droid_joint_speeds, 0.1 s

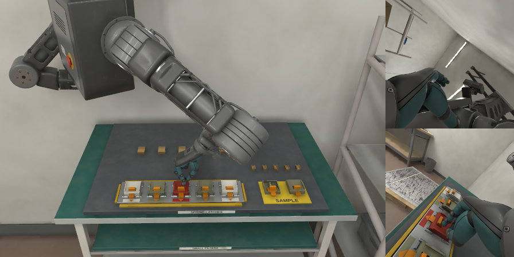R joints 43 58 -96 114 86 -63 -101, 198 -193 75, -1 0 -100, -87 49 1, 0, tips 11 37 120, 28 52 126, 4 52 127, -10 40 64. L joints -54 13 -7 138 155 -81 13, 146 147 518, -40 -20 90, -79 57 -22, 96, tips 15 12 123, 21 -106 124, 4 -106 125, -13 -107 122. Torso joints 566. Base. Camera -231 -990 873, 42 73 -54, 87 -50 0

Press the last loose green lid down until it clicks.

[0.11, -0.03, 0.17, -0.38, 0.32, -0.23, -0.40, 0.93, 0.018, -0.017, 0.001, -0.013, -0.005, -0.009, 0.010, -0.006, -0.007, 0.000, 0.000, 0.000, -0.01, 0.00, 0.01, 0.00, 0.00, 0.00, 0.00, 0.00, 0.000, 0.000, 0.000, 0.000, 0.000, 0.000, 0.000, 0.000, 0.000, 0.000, 0.000, 0.000, 0.000, 0.000, 0.000, 0.00]
